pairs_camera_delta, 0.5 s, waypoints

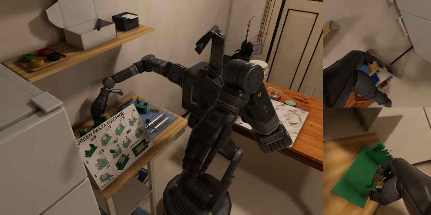R -400 49 1538, -23 72 65, -30 58 -75, 34, tips 15 22 125, 21 71 125, 4 71 125, -12 72 122, -27 74 109. L 105 121 610, 2 79 61, 72 -43 54, 96, tips 15 12 123, 21 -106 124, 4 -106 125, -13 -107 122, -28 -104 102. Base. Camera 1090, -2 -79 -61

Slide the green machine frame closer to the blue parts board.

R: position x=+1 y=+30 z=+25 rotation rx=-0.2 ry=-0.5 rz=+0.2 grip=+1 thumb thumb_x=+0 thumb_y=+0 thumb_z=+0 index index_x=+0 index_y=+0 index_z=+0 middle middle_x=+0 middle_y=+0 middle_z=+0 ring ring_x=+0 ring_y=+0 ring_z=+0 little little_x=+0 little_y=+0 little_z=+0 | L: position x=+0 y=+0 z=+0 rotation rx=+0.0 ry=+0.0 rz=-0.1 | base forward=+0 left=+0 turn_left=+0.0
